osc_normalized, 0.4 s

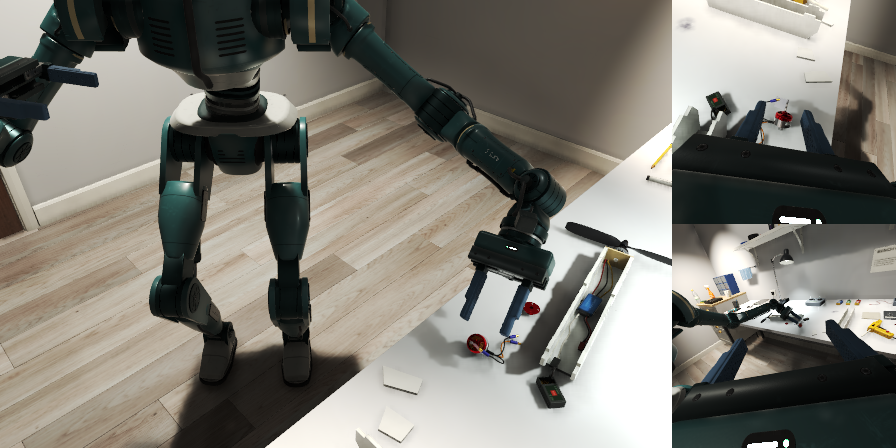R 428 -111 335, 16 99 -7, 99 -16 2, 110. L 577 488 59, 67 -42 -61, -58 -81 -8, 50. Camera 1127 288 631, -81 -2 -59, -3 100 0

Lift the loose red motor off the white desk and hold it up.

[0.000, 0.000, 0.000, 0.000, 0.000, 0.000, -1.00, 0.061, -0.037, -0.198, 0.000, 0.000, 0.000, 0.09]
